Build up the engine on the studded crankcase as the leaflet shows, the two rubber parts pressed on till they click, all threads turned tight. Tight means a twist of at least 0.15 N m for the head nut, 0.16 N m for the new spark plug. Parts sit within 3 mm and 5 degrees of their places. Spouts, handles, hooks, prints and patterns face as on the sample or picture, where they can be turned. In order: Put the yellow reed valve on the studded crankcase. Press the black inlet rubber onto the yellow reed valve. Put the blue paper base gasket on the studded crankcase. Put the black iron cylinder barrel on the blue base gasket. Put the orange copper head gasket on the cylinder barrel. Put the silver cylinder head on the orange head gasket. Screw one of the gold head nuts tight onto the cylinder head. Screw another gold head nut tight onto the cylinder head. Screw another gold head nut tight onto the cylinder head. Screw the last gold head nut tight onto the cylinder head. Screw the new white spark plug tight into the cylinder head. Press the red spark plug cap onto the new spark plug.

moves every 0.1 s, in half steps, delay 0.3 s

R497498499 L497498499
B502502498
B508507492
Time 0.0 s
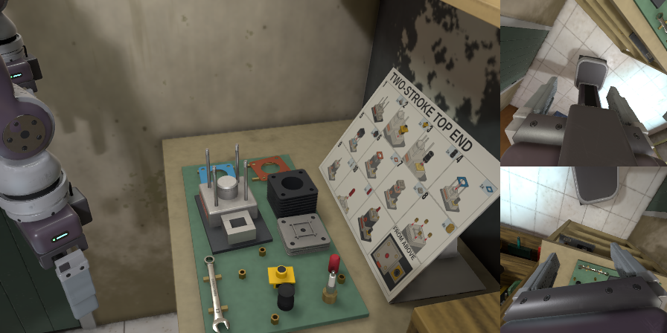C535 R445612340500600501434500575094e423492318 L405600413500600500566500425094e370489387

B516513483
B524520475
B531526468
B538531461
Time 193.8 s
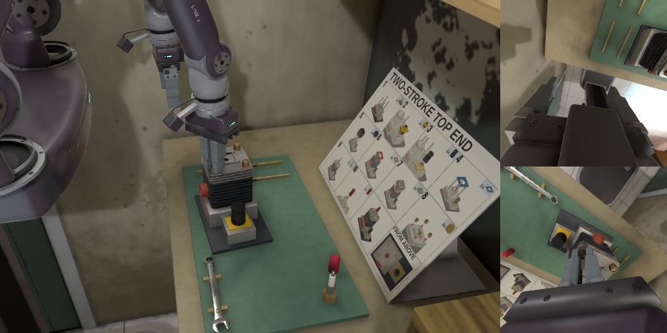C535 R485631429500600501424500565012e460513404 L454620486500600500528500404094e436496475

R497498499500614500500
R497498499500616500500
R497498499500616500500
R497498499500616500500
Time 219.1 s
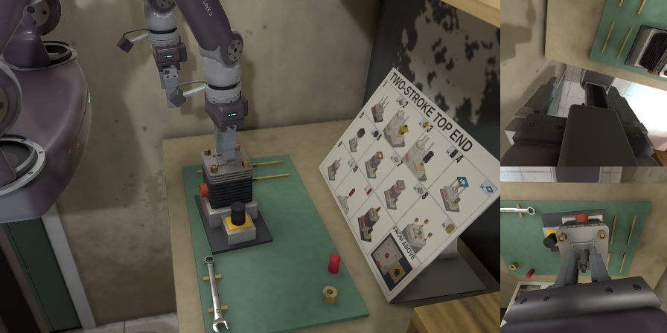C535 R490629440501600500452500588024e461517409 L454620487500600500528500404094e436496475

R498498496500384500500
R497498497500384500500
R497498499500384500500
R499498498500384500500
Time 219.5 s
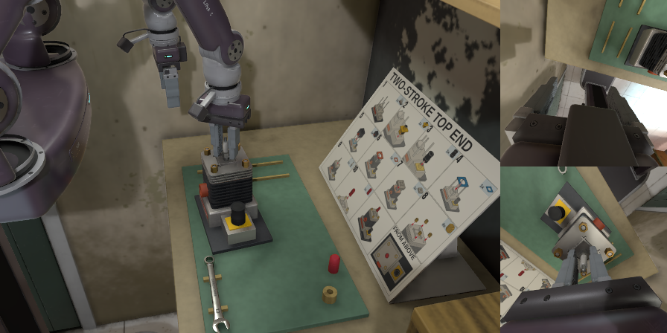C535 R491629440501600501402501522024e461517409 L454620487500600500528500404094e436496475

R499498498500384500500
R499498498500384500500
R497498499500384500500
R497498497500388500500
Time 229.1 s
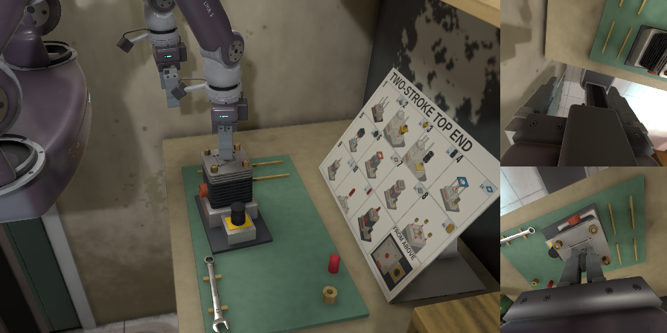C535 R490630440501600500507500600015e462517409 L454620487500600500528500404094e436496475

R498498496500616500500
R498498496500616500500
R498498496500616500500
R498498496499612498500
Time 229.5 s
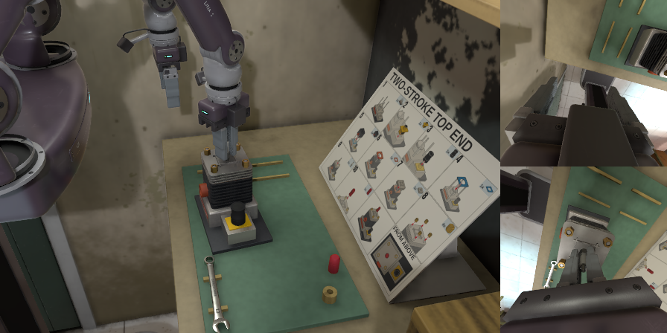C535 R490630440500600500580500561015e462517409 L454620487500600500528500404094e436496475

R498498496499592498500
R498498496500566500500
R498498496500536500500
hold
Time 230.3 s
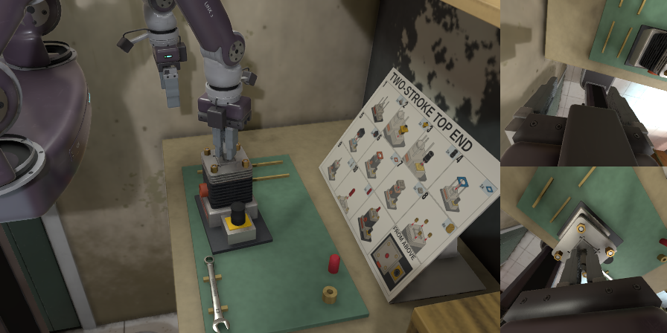C535 R490630440500600501592500461015e462517409 L454620487500600500528500404094e436496475

hold
R497498499499494498500
R497498499500464500500
R497498499500430500500
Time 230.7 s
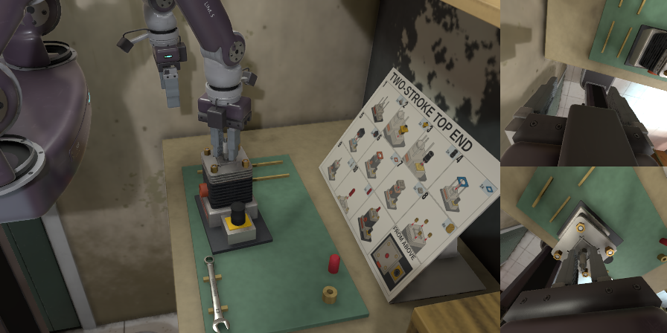C535 R490630440500600500592500461024e462517408 L454620486500600500528500404094e436496475

R499498498500404500500
R498498496500392500500
R498500496500386500500
R499500498500384500500
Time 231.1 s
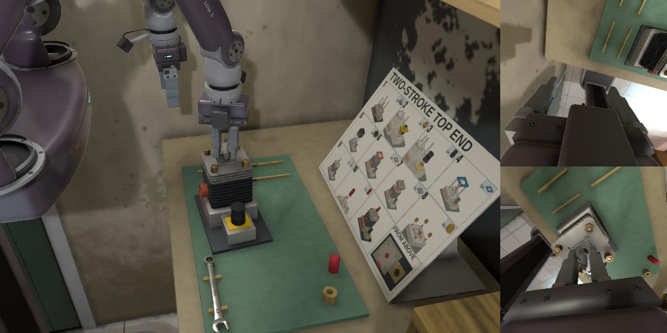C535 R490630440500600500600500495024e462517409 L454620487500600500528500404094e436496475

R499498498501384502500
R499498498501386502500
R499498498500384500500
R498498496500384500500
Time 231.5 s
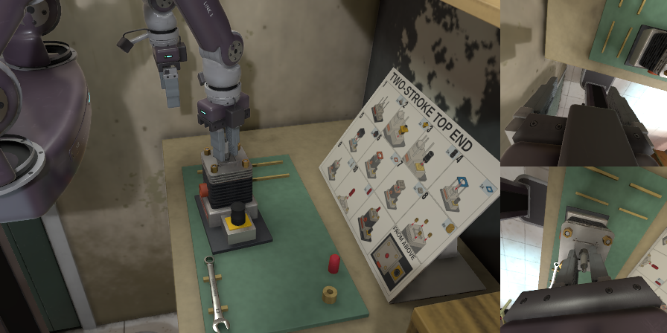C535 R490630440501600500570500571024e461517409 L454620487500600500528500404094e436496475

R497498497500384500500
R497498499500384500500
R499498498500384500500
R499498498500384500500
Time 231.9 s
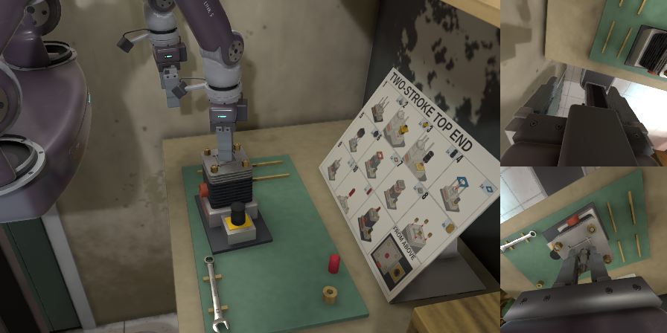C535 R490630440501600500493500600024e461517409 L454620487500600500528500404094e436496475

R499498498500384500500
R499498498500384500500
R498498496500386500500
R497498497500384500500
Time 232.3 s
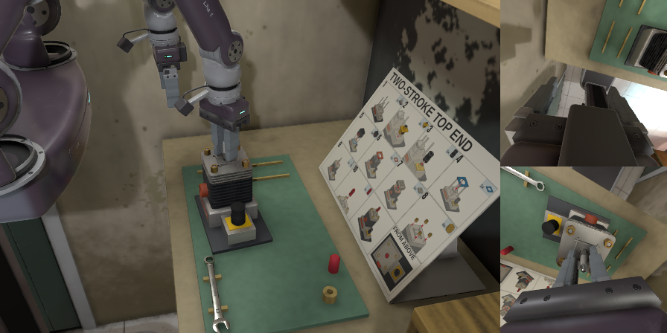C535 R490630440501600500420501560024e461517409 L454620487500600500528500404094e436496475

R497498497500384500500
R499500498500384500500
R499500498500384500500
R499498498500384500500
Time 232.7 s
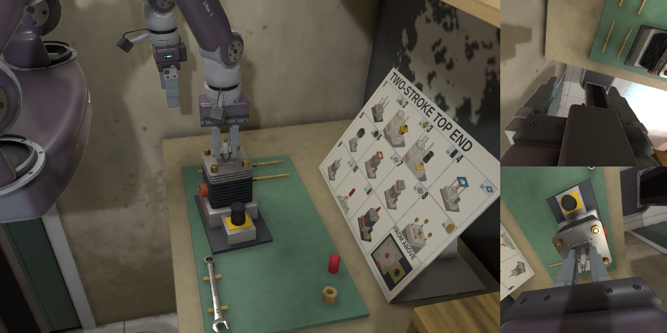C535 R490630440501600501402501479024e461517409 L454620487500600500528500404094e436496475

R499498498500386500500
R498498496500390500500
R497498497500408500500
R497498499500432500485
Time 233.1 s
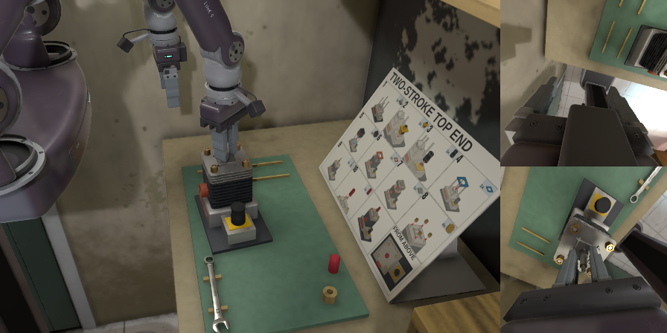C535 R490630440500600501452501412024e462517409 L454620487500600500528500404094e436496475

R499498498502464499500
R499498498502488499500
hold
R498498496500506500500
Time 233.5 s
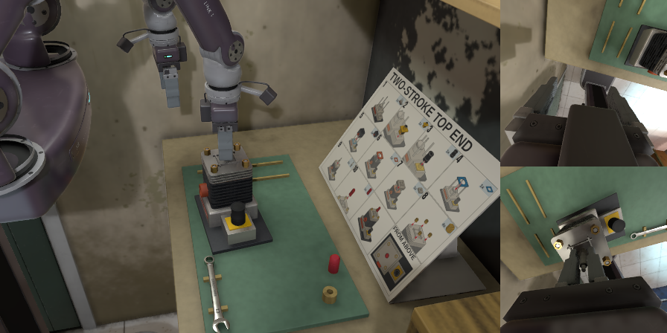C535 R490630440500600500510500401016e462517409 L454620487500600500528500404094e436496475

R498498496500534500500
R498498496500568500504
R498498496500592500500
R498498496500604500500
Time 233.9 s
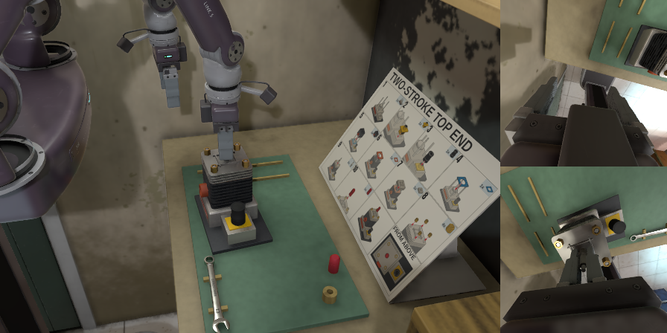C535 R490630440500600501508501400015e462517409 L454620487500600500528500404094e436496475

R498498496500610500500
R498498496500612500500
R498498496500612500500
R498498496500608500500
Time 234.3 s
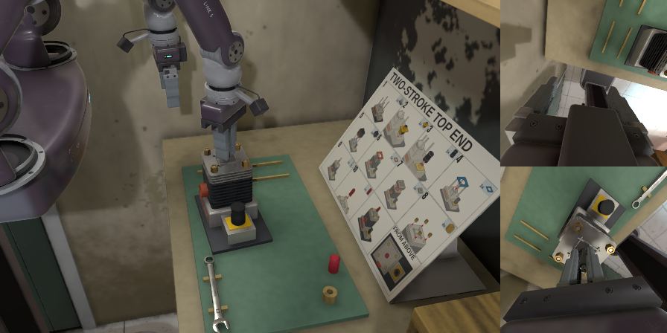C535 R490630440500600501443501418015e462517409 L454620487500600500528500404094e436496475

R498498496499588498500
R498498496499564498500
R498498496500536500500
hold
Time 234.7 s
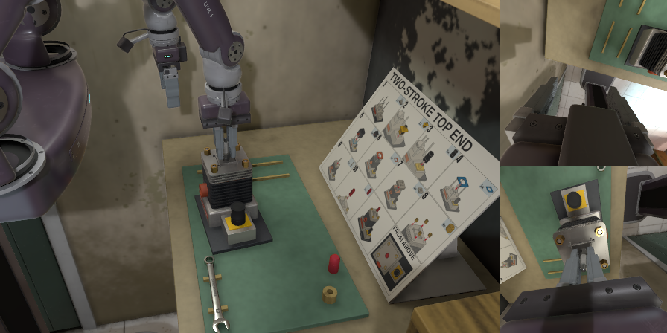C535 R490630440501600501401501483015e462517409 L454620487500600500528500404094e436496475

hold
R498498496500532500500
R498498496500570500500
R498498496500594500500
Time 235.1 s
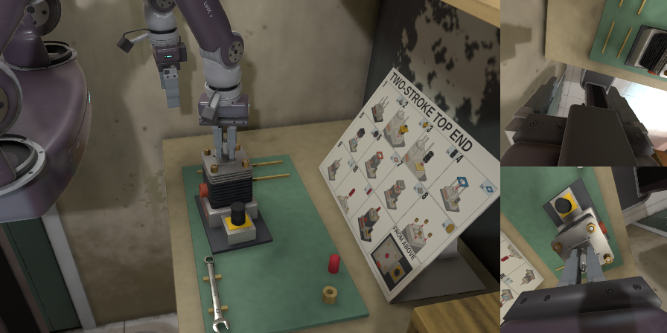C535 R490630440501600501400501506015e462517409 L454620487500600500528500404094e436496475

R498498496500604500500
R498498496500610500500
R498498496500610500500
R498498496500612500500
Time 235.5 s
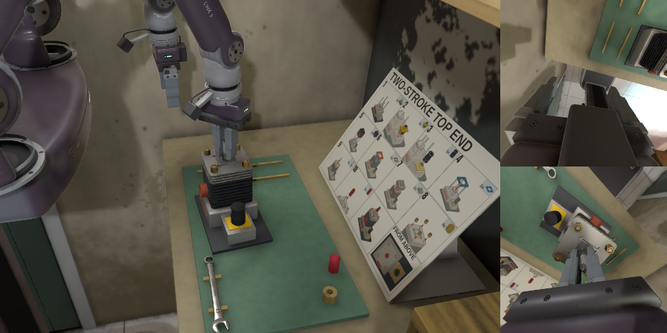C535 R491630440501600501417500555015e462517409 L454620487500600500528500404094e436496475

R497498497500608500500
R497498497500588500500
R497498497500564500500
R497498497500536500500
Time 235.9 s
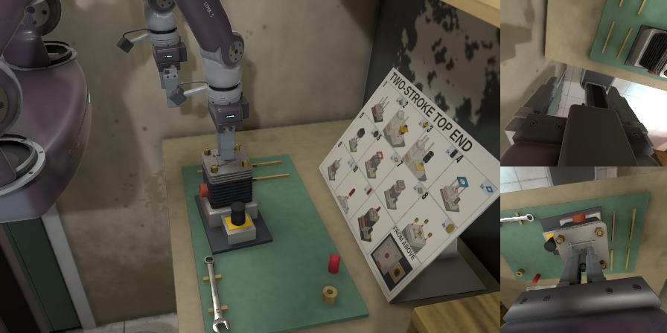C535 R491630440501600500483500599015e462517409 L454620487500600500528500404094e436496475

hold
hold
R498498496499506498510
R498498496499506498509
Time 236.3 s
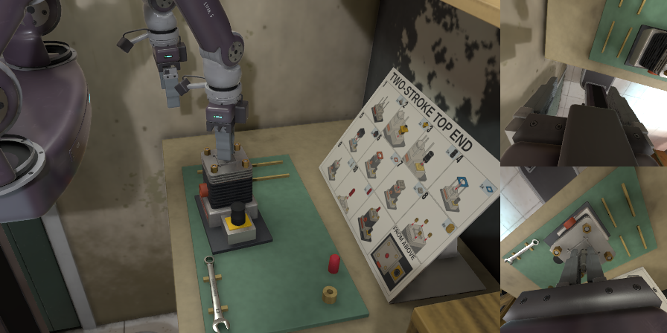C535 R490630440500600501520499598016e462517409 L454620486500600500528500404094e436496475

hold
hold
R499496498
R499480498
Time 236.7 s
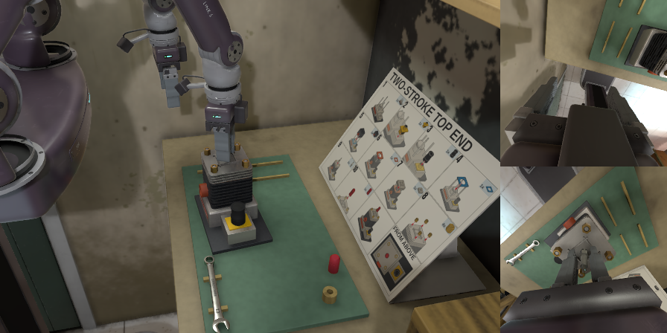C535 R490630440501600500522499597025e461517409 L454620487500600500528500404094e436496475

R499458498
R498428496
R503410492
R527436471
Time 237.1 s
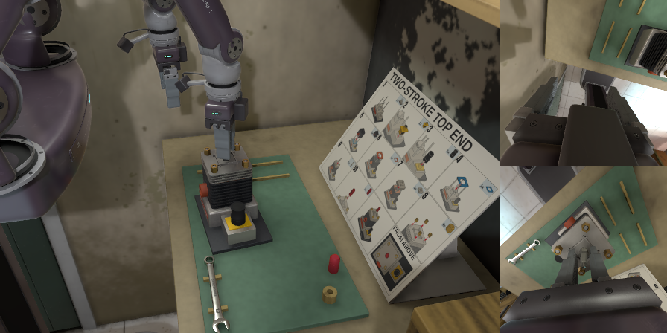C535 R490627440501600500523499597025e461516408 L454620487500600500528500404094e436496475

R555478450499500503503
R573516436
R576538433
R574548434499500498500
